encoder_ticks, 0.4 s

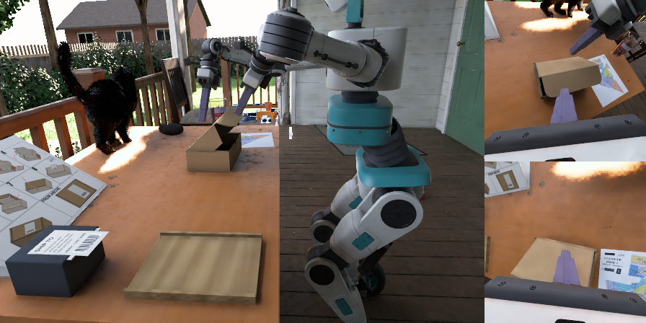R joints 83 7 -66 62 -100 87 -134, 582 41 149, 10 35 -93, 12 -93 -34, 0. L joints 115 58 -99 139 -101 65 -94, 417 124 196, 49 -30 -81, -9 -95 30, 0. Torso joints 275. Base. Camera 127 1146 413, 25 -90 -35, -97 -25 -5
2989,2129,1299,2757,914,3037,522,0,3351,2708,916,3628,897,2792,974,0,275,0,0,2048

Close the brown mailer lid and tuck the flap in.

2957,2164,1289,2843,903,3024,566,0,3329,2678,907,3629,856,2786,1012,0,275,0,0,2048
